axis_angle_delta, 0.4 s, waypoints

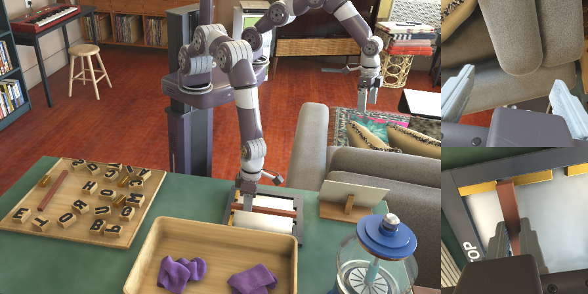R 450 -353 62, 0 0 -100, -49 87 0, 16. L 568 235 258, 15 0 -99, 0 -100 0, 94. Base. Camera 974 -1158 895, -53 66 -54, 77 64 3

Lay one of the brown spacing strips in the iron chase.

right position: 0.7 -0.2 -1.9; rotation: 0.96 0.29 0.02 10.9; gripper: 0.8
left position: 0.0 0.0 0.0
base: 0.0 0.0 0.0
